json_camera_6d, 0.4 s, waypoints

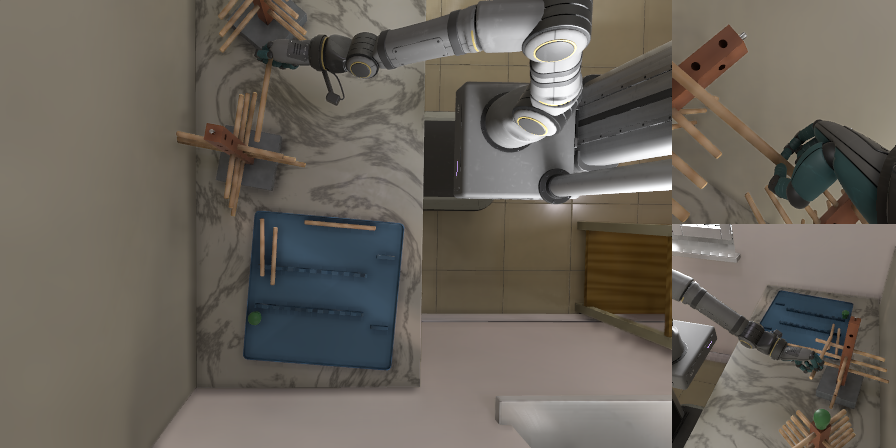R -143 -338 817, -60 -12 79, -78 -13 -61, 1, tips 14 29 89, 16 47 91, 6 38 52. Base. Camera 1106, 3 3 -100
{"arm": {"position": [-0.143, -0.338, 0.817], "rotation": [-0.176, 0.984, 0.020, -0.783, -0.127, -0.609], "gripper": 0.001, "thumb": [0.014, 0.029, 0.089], "index": [0.016, 0.047, 0.091], "middle": [0.006, 0.038, 0.052]}, "base": [0.000, 0.000, 0.000]}

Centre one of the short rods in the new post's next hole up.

{"arm": {"position": [-0.199, -0.389, 0.844], "rotation": [-0.186, 0.982, 0.018, -0.736, -0.127, -0.665], "gripper": 0.001, "thumb": [0.016, 0.045, 0.080], "index": [0.019, 0.031, 0.080], "middle": [0.006, 0.038, 0.052]}, "base": [0.000, 0.000, -0.001]}
